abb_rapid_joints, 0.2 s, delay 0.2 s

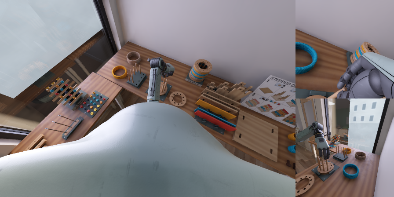R joints 1 20 97 -28 -90 43, 672 -91 992, 1 -1 -100, 64 -77 2, 3, tips 19 44 149, 31 66 150, 8 67 150, -13 48 77. Torso joints 753. Base. Head 5 64. Camera 92 5 1712, 43 4 -90, 9 -100 0
MoveAbsJ [0.7,20.0,97.1,-27.7,-90.1,42.6], vmax, fine, tool0;
g_MoveTo 3.3;
Set_thumb [19.5,44.3,148.5];
Set_index [30.5,66.2,150.2];
Set_middle [8.2,67.3,149.7];
Set_ring [-13.2,48.3,76.8];
Set_torso [753.3];
Set_base [0.0,0.0,0.0];
Set_head [5.4,64.1];

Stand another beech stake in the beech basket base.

MoveAbsJ [0.6,19.2,95.2,-27.8,-87.8,43.9], vmax, fine, tool0;
g_MoveTo 0.7;
Set_thumb [19.4,46.1,148.0];
Set_index [31.0,64.6,149.5];
Set_middle [8.2,66.5,149.3];
Set_ring [-13.2,48.3,77.5];
Set_base [0.1,0.0,0.0];
